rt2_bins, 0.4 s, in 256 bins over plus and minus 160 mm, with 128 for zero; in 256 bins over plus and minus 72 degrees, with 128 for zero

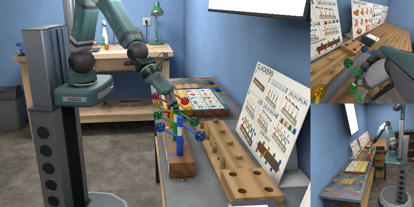R 519 -283 181, 39 19 -90, 42 -91 0, 7, tips 18 30 124, 16 58 125, 6 45 63. Base. Camera 657 -1295 541, -19 93 -32, 98 19 -2

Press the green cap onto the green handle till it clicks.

0 128 129 133 118 143 148 212 128 111 131 126 145 132 128 128 130 128 128 128
